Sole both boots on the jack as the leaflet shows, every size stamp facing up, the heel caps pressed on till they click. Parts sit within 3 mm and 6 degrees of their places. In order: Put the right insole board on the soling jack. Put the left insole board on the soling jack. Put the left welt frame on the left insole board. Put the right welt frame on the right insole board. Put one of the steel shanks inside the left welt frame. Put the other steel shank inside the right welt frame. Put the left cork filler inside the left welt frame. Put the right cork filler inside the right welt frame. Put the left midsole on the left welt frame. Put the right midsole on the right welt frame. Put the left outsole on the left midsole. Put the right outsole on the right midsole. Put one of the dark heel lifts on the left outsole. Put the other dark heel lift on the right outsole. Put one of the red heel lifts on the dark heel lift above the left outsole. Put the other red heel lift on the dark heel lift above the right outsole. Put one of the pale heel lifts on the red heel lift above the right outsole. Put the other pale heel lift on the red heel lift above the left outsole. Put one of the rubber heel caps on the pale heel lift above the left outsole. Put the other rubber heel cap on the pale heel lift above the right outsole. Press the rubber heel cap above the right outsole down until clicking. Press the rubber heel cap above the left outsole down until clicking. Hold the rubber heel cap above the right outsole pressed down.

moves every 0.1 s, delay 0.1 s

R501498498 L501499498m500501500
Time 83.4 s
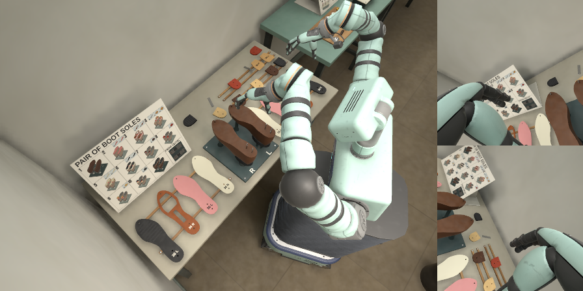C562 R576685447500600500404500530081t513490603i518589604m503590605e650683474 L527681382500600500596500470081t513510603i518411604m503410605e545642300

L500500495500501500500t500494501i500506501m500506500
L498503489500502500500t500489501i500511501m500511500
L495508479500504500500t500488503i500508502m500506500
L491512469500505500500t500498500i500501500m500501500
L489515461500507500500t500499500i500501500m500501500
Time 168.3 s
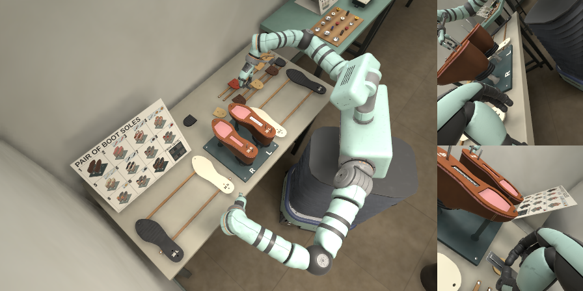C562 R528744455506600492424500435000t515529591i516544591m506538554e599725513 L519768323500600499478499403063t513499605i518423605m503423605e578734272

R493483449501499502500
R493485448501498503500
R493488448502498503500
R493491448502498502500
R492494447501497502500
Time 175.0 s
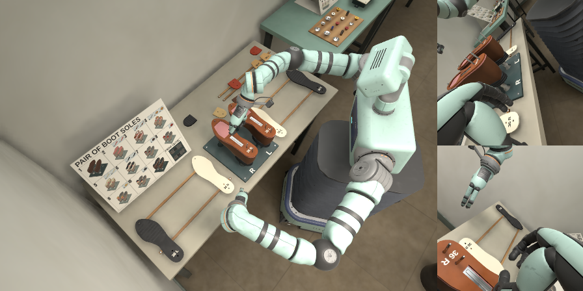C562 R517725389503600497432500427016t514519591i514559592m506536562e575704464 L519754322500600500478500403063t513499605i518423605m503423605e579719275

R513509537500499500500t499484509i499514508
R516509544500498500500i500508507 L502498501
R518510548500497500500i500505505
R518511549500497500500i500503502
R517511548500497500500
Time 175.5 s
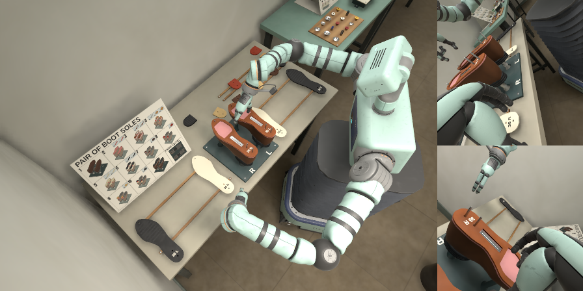C562 R524731411502600497434499425043t513501600i512577601m506536562e583712486 L519754323500600500478500403063t513499605i518423605m503423605e579720275

R517511548501497499500
R517511549501497499500
R517511549500497500500
R517511549500497500500
R517512549
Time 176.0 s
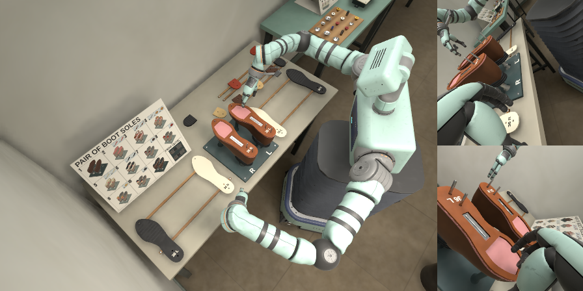C562 R532737435502600498438499422044t513501600i512578601m506536562e595717502 L519754323500600500478500403063t513499605i518423605m503423605e579720275

R517512548501498500500
R518512548
R517512548
R517512548e530507515
R517512548
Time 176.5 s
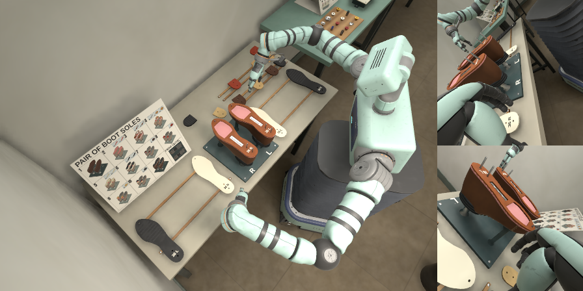C562 R541745465501600498440500420044t513501600i512578601m506536562e618721518 L520754323500600500478500403063t513499605i518423605m503423605e579720275

R517512548501500500500
R517512547
R517512547501501500500
R517512547501502500500
R517512547501502501500
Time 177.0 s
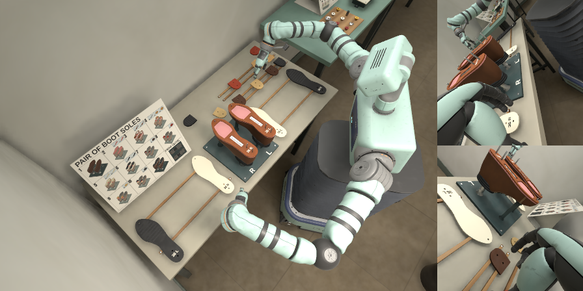C562 R549752489501600499439500421044t513501600i512578601m506536562e632721523 L520754323500600500478500403063t513499605i518423605m503423605e579720275

R517512546500502501500
R517512546500502500500
R517512547501502500500
R516512547501502500500
R516513546501502500500
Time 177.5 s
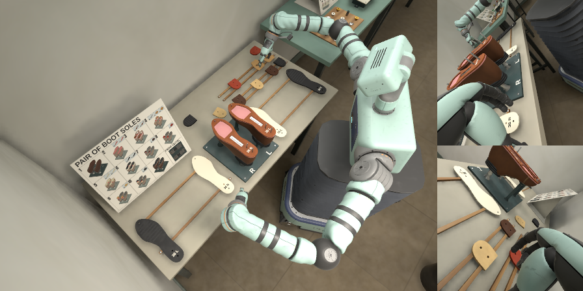C562 R558760515500600499436499423044t513501600i512578601m506536562e643720525 L520754323500600500478500403063t513499605i518423605m503423605e579720275

R517514545501502500500
R517515545501502500500
R515515541501502500500
R512516534
R508514522
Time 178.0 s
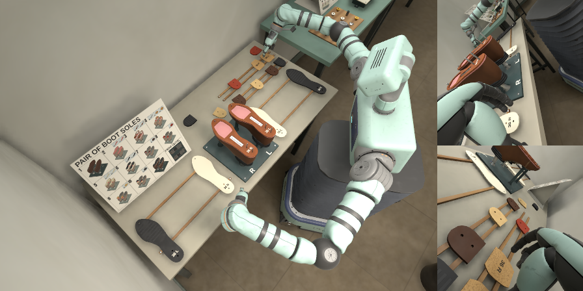C562 R567769542499600499433498426044t513501600i512578601m506536562e643725524 L520754323500600500478500403063t513499605i518423605m503423605e579720275

R505510511501501499500
R502504504
hold
hold
hold
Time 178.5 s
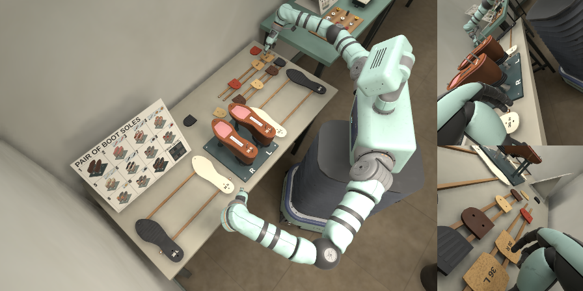C562 R569773547500600500433499426044t513501600i512578601m506536562e641726524 L520754323500600500478500403063t513499605i518423605m503423605e579720275

R501499499
R501500499
R500506498
R499513498
R500517498501499500500
R500518499
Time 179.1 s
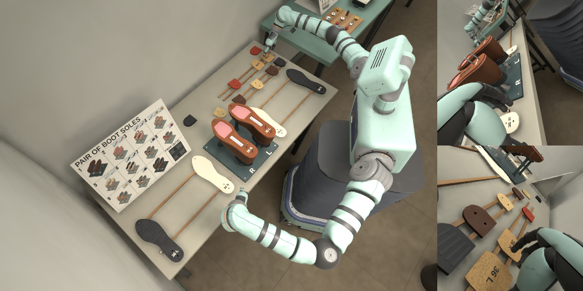C562 R568778547500600500433500426044t513501600i512578601m506536562e640729523 L520754323500600500478500403063t513499605i518423605m503423605e579720275

R501514499
R501508499t500502497i500496496
R501505499t500505494i500495494
R501503499t500505494i500495494
R501502499t500505495i500496494
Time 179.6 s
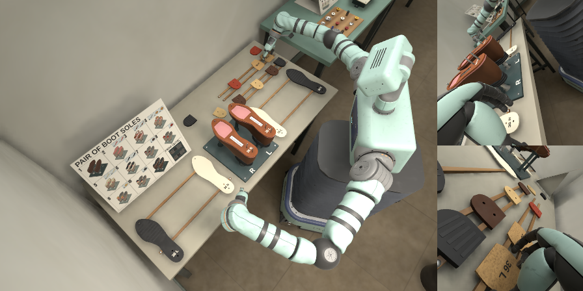C562 R568784547500600500433500425039t513503597i513574598m506536562e639732522 L520754323500600500478500403063t513499605i518423605m503423605e579720275

R501502499t500504496i500496496
Rt500501501i500499501
Rt500503502i501497502m500500499
Rm500500497
R501501500t500505499i501495498
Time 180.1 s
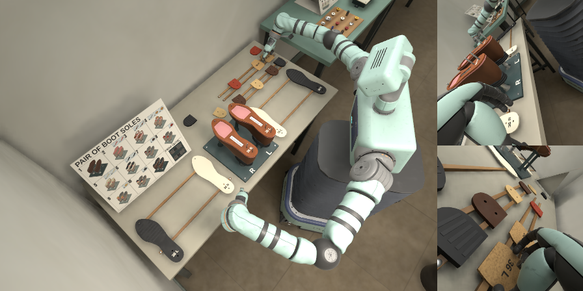C562 R568785547499600501433500425033t513508594i513570594m506536562e639732522 L520754323500600500478500403063t513499605i518423605m503423605e579720275

Rm500500497
Rm500500498
Rt500504499m500500498
hold
hold
R502499500
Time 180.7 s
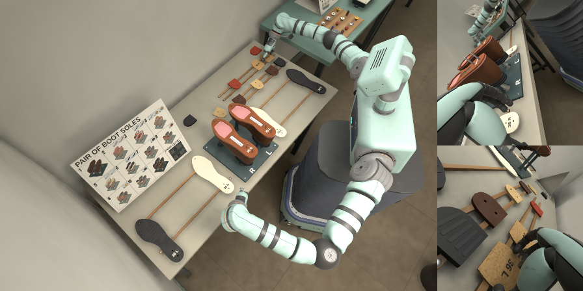C562 R568785547500600501433500425033t513508592i513570592m506536557e638732522 L520754323500600500478500403063t513499605i518423605m503423605e579720275

hold
R501498500
Rt500505500i500494499m500501498
R501498499t500507500i500494499
R501497499t500507499i501493498m500500498
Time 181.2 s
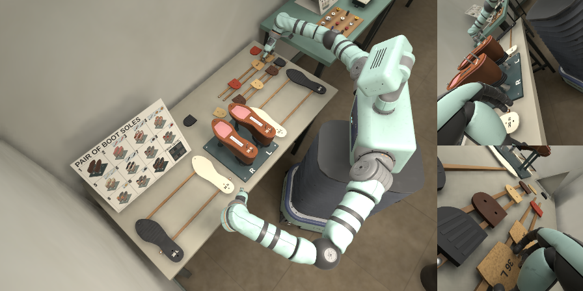C562 R568785547500600501433500425033t513508593i513570592m506537556e639732522 L520754323500600500478500403063t513499605i518423605m503423605e579720275

Rt500508499m500500498
R501497499
R501496499
R501496499
R501495499
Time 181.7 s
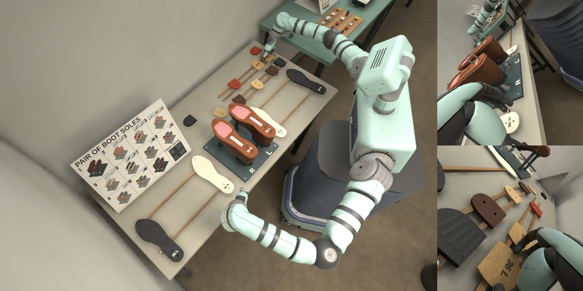C562 R568784547500600501433500425033t513508593i513570592m506537554e639732522 L520754323500600500478500403063t513499605i518423605m503423605e579720275

R501494499
R501493499
R501492500m500501499
R501490500
R501489499
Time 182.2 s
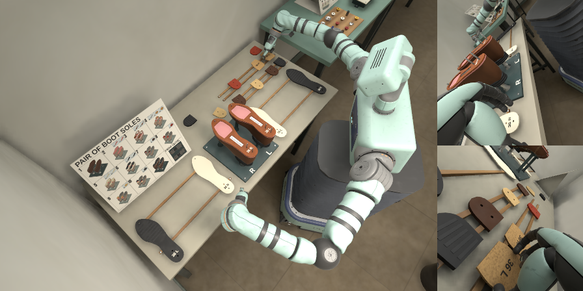C562 R568781547500600501433500425033t513508593i513570592m506538553e639731522 L520754323500600500478500403063t513499605i518423605m503423605e579720275

R501490499
R501492499
hold
hold
hold
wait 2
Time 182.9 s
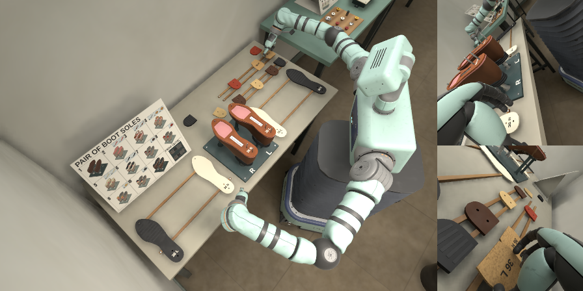C562 R568778547500600501433500425033t513508593i513570592m506538553e640729523 L520754323500600500478500403063t513499605i518423605m503423605e579720275

R502498498
R501498497
hold
hold
hold
R500497496
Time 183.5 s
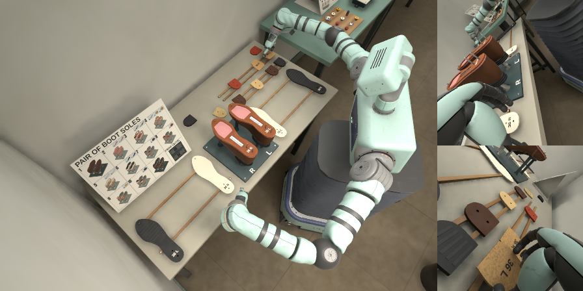C562 R568778546500600501433500425033t513508593i513570592m506538553e640729523 L520754323500600500478500403063t513499605i518423605m503423605e579720275

R498494491
R496491484
R494489479
R492487475
R491487473e502493502
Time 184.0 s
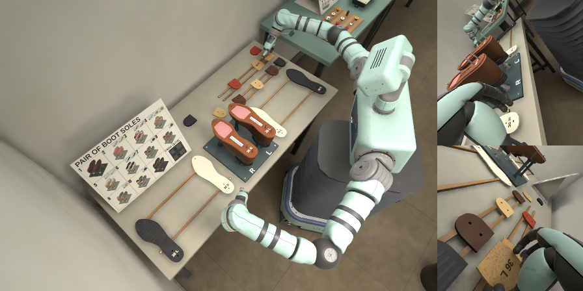C562 R565774537500600501433500425033t513508593i513570592m506538553e643727524 L520754323500600500478500403063t513499605i518423605m503423605e579720275

R491487472
R490486471
R490486471
R491487471499501500500
R491487471
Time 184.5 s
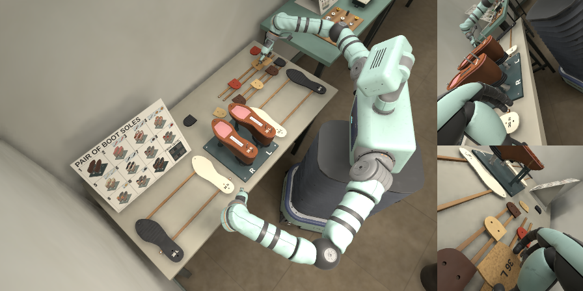C562 R560768523500600501433501426033t513508593i513570592m506538553e644724525 L520754323500600500478500403063t513499605i518423605m503423605e579720275

R490486472500502501500
R490486472
R491486472500502500500
R491486472499502500500
R491486472499502501500
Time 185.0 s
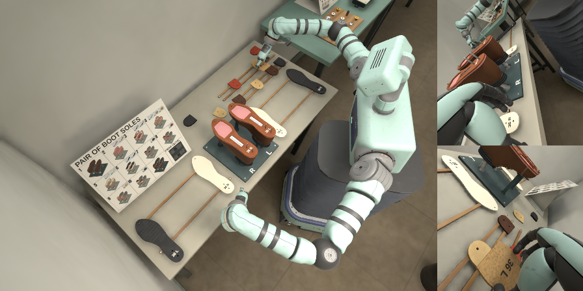C562 R554761507500600501430501428033t513508593i513570592m506538553e641722525 L520754323500600500478500403063t513499605i518423605m503423605e579720275

R490486471500503501500
R490487471500503500500
R491487472500502500500
R491486472500502500500
R491486472500503500500
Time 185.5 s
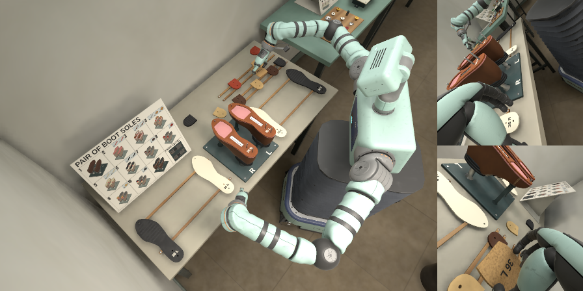C562 R548754490500600502427501432033t513508593i513570592m506538553e633720523 L520754323500600500478500403063t513499605i518423605m503423605e579720275

R490487471
R490487471499502501500
R491487472500502501500
R491487472500502500500
R491488471
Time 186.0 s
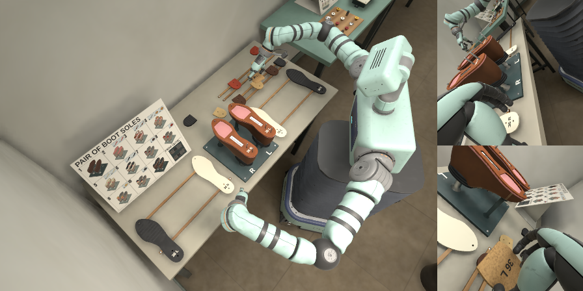C562 R542747474500600502424501435033t513508593i513570592m506538553e623719520 L520754323500600500478500403063t513499605i518423605m503423605e579720275

R490489471
R490489471500500501500
R490489472
R491489471
R491490471500499500500
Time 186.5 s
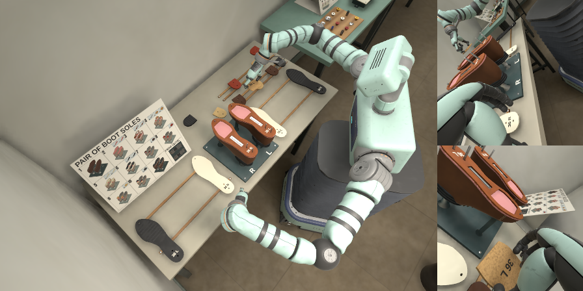C562 R536743459500600502424501436033t513508593i513570592m506538553e612718515 L519754323500600500478500403063t513499605i518423605m503423605e579720275

R490491471500498500500
R490491471500497501500
R490492471500496501500
R491493470499496500500
R491495470499496500500
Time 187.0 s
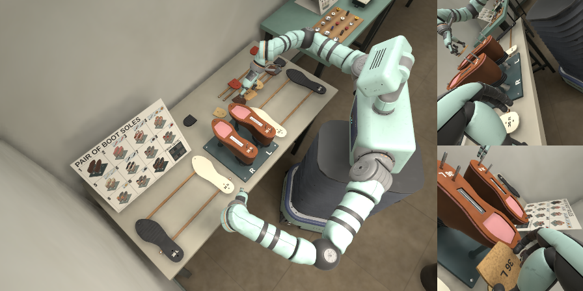C562 R530738441500600502428502431033t513508593i513570592m506538553e597716504 L519754323500600500478500403063t513499605i518423605m503423605e579720275

R490496471500495500500
R490497471500495501500
R491498473500495501500
R493501477500495500500
R496504485500496500500
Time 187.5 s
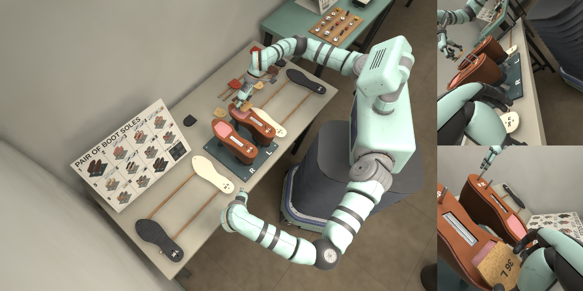C562 R524738425500600503434502424033t513508593i513570592m506538553e587716492 L519754323500600500478500403063t513499605i518423605m503423605e579720275

R498504492500498501500
R500502497499499501500
hold
hold
hold
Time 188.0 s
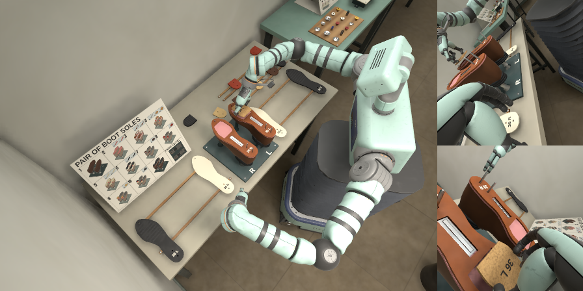C562 R523740423500600502436501423033t513508593i513570592m506538553e586717490 L519754323500600500478500403063t513499605i518423605m503423605e579720275

hold
hold
R501499503
hold
R502498502
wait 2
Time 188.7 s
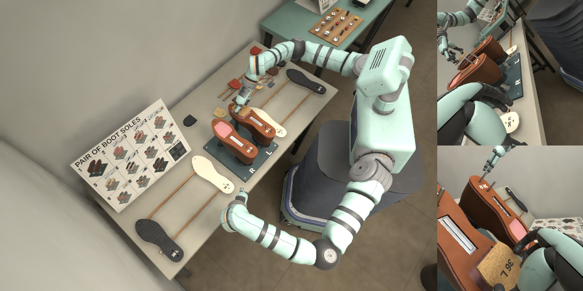C562 R523740424500600502436501423033t513508593i513570592m506538553e587717491 L519754323500600500478500403063t513499605i518423605m503423605e579720275

R501502500501500500500
R501506501
R501506501500500499500
R502505501
R502504501
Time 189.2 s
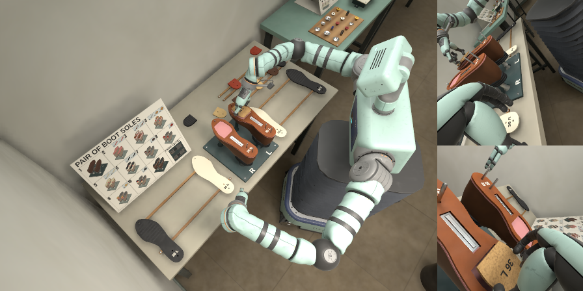C562 R523742424500600503436502423033t513508593i513570592m506538553e586718491 L519754323500600500478500403063t513499605i518423605m503423605e579720275

R501503501
hold
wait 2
Rt499504500i500496500
R502497501t499500500i500499500
Rt500499501i500501501
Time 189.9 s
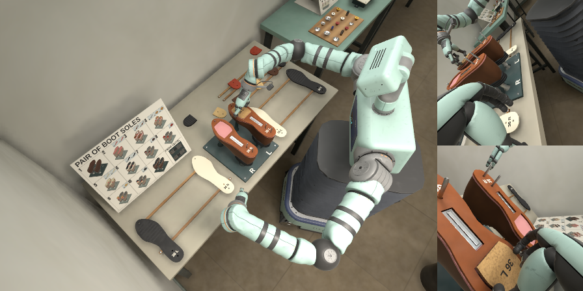C562 R523744424501600503436503423033t512508593i513570592m506538553e587719491 L519754323500600500478500403063t513499605i518423605m503423605e579720275

R501496500t501498502i500502502
R501496500t500496504i500504505m500500501
R501496501t500494507i500507509m500499504
R501496501i500506507m500498506
R502494500m500499506
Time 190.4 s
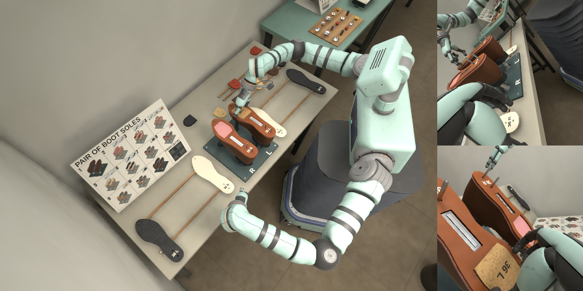C562 R523743424501600503436502423042t512503599i512577600m506537555e586718491 L519754323500600500478500403063t513499605i518423605m503423605e579720275

R502490500t500498501m500500505
R501486500
R501484500m500500502
R501484501
R502489501
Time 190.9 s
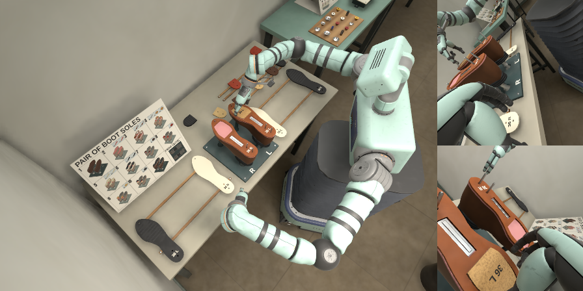C562 R523737423501600503436502423045t513500601i512579602m506537562e586714490 L519754323500600500478500403063t513499605i518423605m503423605e579720275

hold
hold
hold
R503502495
R506505489499501501500
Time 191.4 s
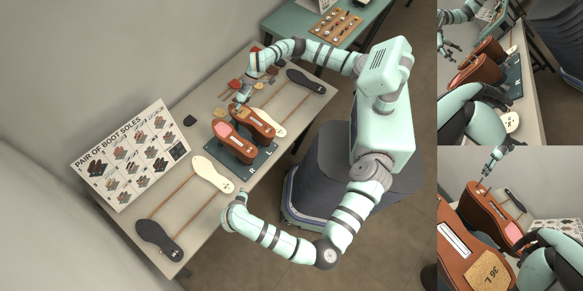C562 R523736422501600503436502423045t512500601i512579602m506537562e585714490 L519754323500600500478500403063t513499605i518423605m503423605e579720275

R509507484499502501500
R510508483499503500500
R509508485498502500500
R507507489
R504506495499501500500
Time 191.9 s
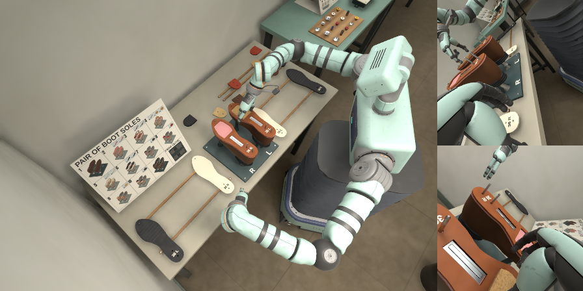C562 R527741414500600500434500425045t512500601i512579602m506537562e585717488 L519754323500600500478500403063t513499605i518423605m503423605e579720275

R501505499
R499502501
R498499501
R498498500
R499497500
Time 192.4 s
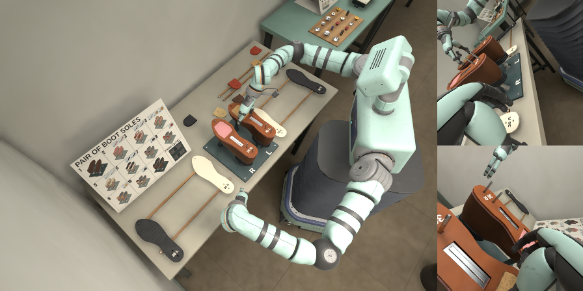C562 R526742414500600500433500426045t512500601i512579602m506537562e584718487 L519754323500600500478500403063t513499605i518423605m503423605e579720275

R500492501
R501486501
R501483501
R501484501e497495496
R502489501
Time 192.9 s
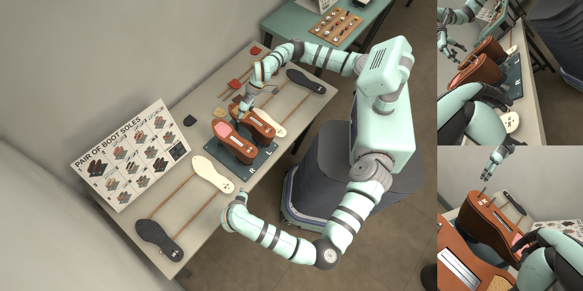C562 R526736414500600500433500426045t512500601i512579602m506537562e584715487 L520754323500600500478500403063t513499605i518423605m503423605e579720275

hold
hold
hold
R503499507t500501500
R505500516500499500500
R508500528
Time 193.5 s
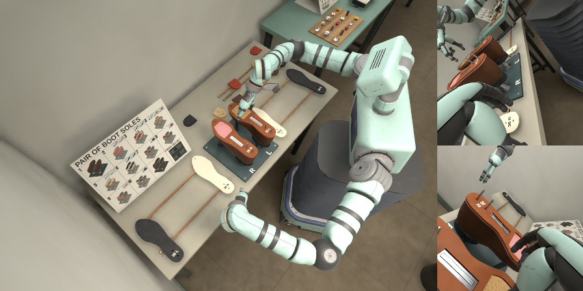C562 R526736416500600500433500426045t512500601i512579602m506537562e585715489 L519754323500600500478500403063t513499605i518423605m503423605e579720275

R510501538500498500500
R512503545500497500500
R514505549
R514506550
R513507549
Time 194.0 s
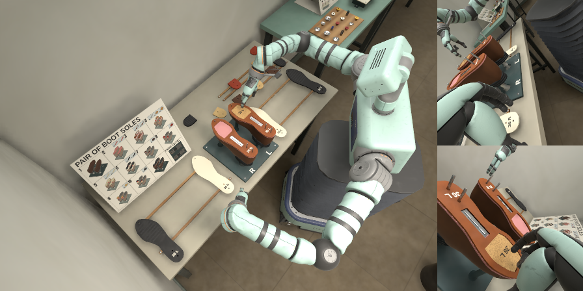C562 R531738436500600500436500424044t512501601i512579602m506537562e595717502 L519754323500600500478500403063t513499605i518423605m503423605e579720275

R513509549500501500500
R513511549500503500500
R513513549501504499500
R513514548501504499500e530507515
R513515547500505500500
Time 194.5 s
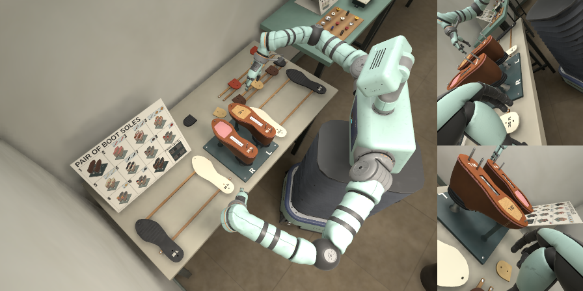C562 R538744463500600500433500426044t512501601i512579602m506537562e614719516 L520754323500600500478500403063t513499605i518423605m503423605e579720275

R513517547500506500500
R513517547501505500500
R512517546501504500500
R512518546
R512518547500501500500
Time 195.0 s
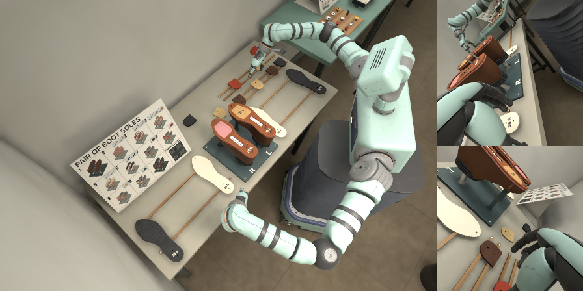C562 R545755492499600500426500433044t512501601i512579602m506537562e633722523 L520754323500600500478500403063t513499605i518423605m503423605e579720275

R512518547
R512517546501499499500
R512517546501496499500
R511518545501494500500
R510518541500493500500
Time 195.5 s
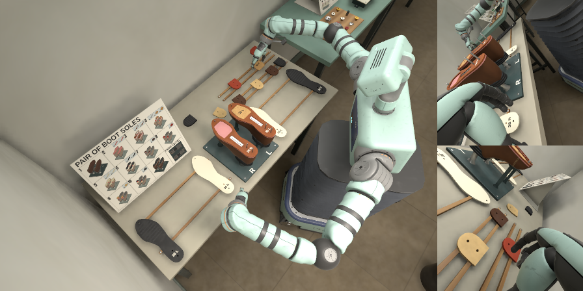C562 R550764516500600500428500431044t512501601i512579602m506537562e637725523 L520754323500600500478500403063t513499605i518423605m503423605e579720275

R509517535500493500500
R507514524501494500500
R504510513501496500500
R501504505
hold
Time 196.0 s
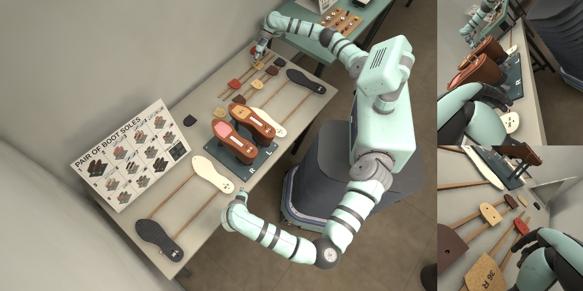C562 R554774533499600499436499423044t513501601i512579602m506537562e632729521 L520754323500600500478500403063t513499605i518423605m503423605e579720275

hold
hold
hold
hold
R501498498
hold
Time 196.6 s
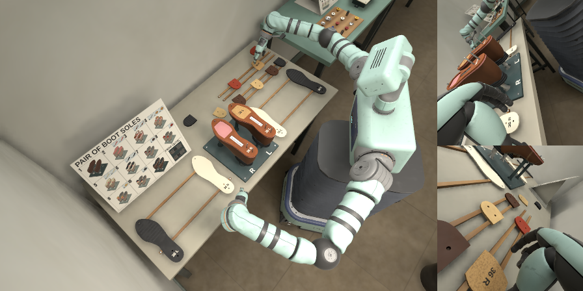C562 R554774533500600500436499423044t513501601i512579602m506537562e632729521 L520754323500600500478500403063t513499605i518423605m503423605e579720275

hold
hold
R501506499
R501513499501500500500
R501516499
R501517499
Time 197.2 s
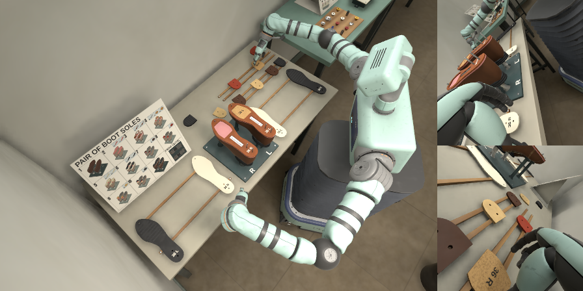C562 R554777532500600500436500423044t513501601i512579602m506537562e632731521 L520754323500600500478500403063t513499605i518423605m503423605e579720275

R501513500
R501509500t500502498i500497497
R501506499t500505494i500495494
R501503499i500495494
R501502499t500504494i500496494
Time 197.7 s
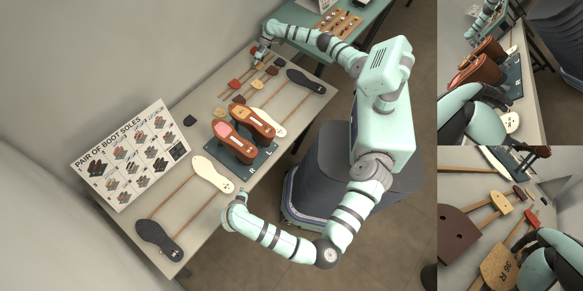C562 R554785532500600500436500423038t513505597i513574597m506537562e631734519 L520754323500600500478500403063t513499605i518423605m503423605e579720275

R501502499t500504495i500496495
R501501500t500502499i500498499
Rt500502502i500498502
Rt500502503i500497502m500500498
Ri501497501m500500497
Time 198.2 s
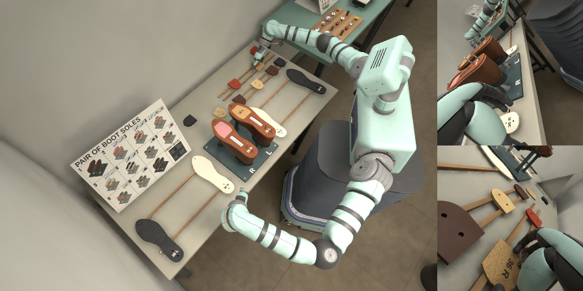C562 R554785532500600500436500423033t513508593i512571593m506537562e631735519 L520754323500600500478500403063t513499605i518423605m503423605e579720275

Rt500504498i501495498
Rm500500497
hold
hold
Rt500506500i500494499m500500498
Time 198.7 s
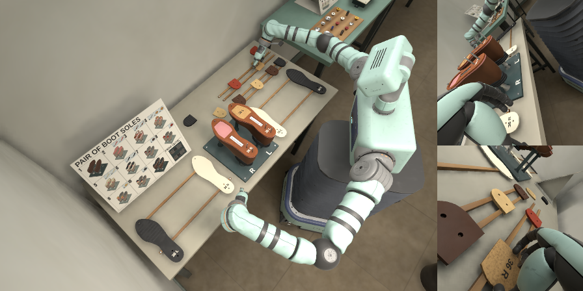C562 R554785532500600500436500423033t513508592i513570593m506537557e631735519 L520754323500600500478500403063t513499605i518423605m503423605e579720275

R502499500
Rt501507499i501493498m500500498
R501498500
Rm500500498
R501497499
hold
R501497499t500507499m500501499
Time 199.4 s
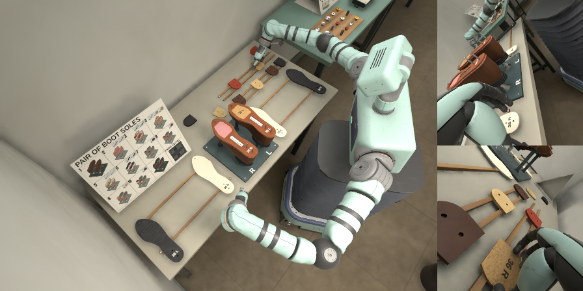C562 R554785532500600500436500423033t513508592i513570592m506537554e631735519 L520754323500600500478500403063t513499605i518423605m503423605e579720275

R501496500
R501496500
R501495499
R501494499
R501493500
